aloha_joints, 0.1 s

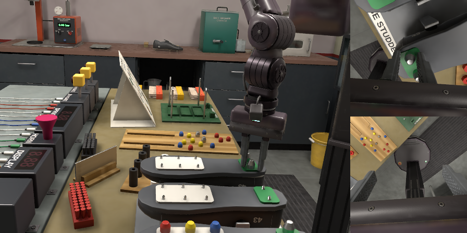R joints 148 11 -101 98 -84 56 174, 376 23 589, 0 0 -100, 0 -100 0, 110. L joints -49 117 -77 106 38 4 -157, 15 589 153, 0 0 -100, 98 20 0, 27. Torso joints 937. Base. Camera -238 1269 487, 54 -78 -32, -81 -58 5
[-0.859, 2.049, -1.343, 1.855, 0.663, 0.071, -2.746, 0.24, 2.579, 0.198, -1.762, 1.702, -1.467, 0.970, 3.034, 1.00, 0.937, 0.000, 0.000, 0.000]

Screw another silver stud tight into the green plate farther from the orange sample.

[-0.783, 2.043, -1.383, 1.859, 0.624, 0.084, -2.419, 0.24, 2.579, 0.199, -1.761, 1.704, -1.467, 0.970, 3.035, 1.00, 0.937, 0.000, 0.000, 0.000]
